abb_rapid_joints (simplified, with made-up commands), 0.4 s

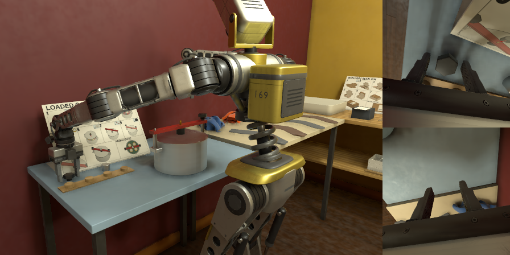R joints 98 30 -92 62 -85 94 -57, 569 -213 258, 0 0 -100, 100 0 0, 48. L joints 66 45 -82 44 85 -71 5, 529 443 17, 0 0 -100, 11 -99 0, 58. Torso joints 433. Base. Camera -543 821 469, 70 -67 -24, -69 -73 0
T_ROB_R: MoveAbsJ [97.7,29.6,-92.2,62.4,-84.8,94.4,-57.2], v10, fine, tool0;
T_ROB_R: g_MoveTo 47.9;
T_ROB_L: MoveAbsJ [66.2,44.9,-82.3,44.0,85.1,-71.5,5.0], v10, fine, tool0;
T_ROB_L: g_MoveTo 58.1;
Set_torso [433.2];
Set_base [0.0,0.0,0.0];

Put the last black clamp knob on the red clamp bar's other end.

T_ROB_L: MoveAbsJ [66.3,45.2,-82.3,44.8,85.0,-71.6,5.7], v10, fine, tool0;
T_ROB_L: g_MoveTo 23.1;
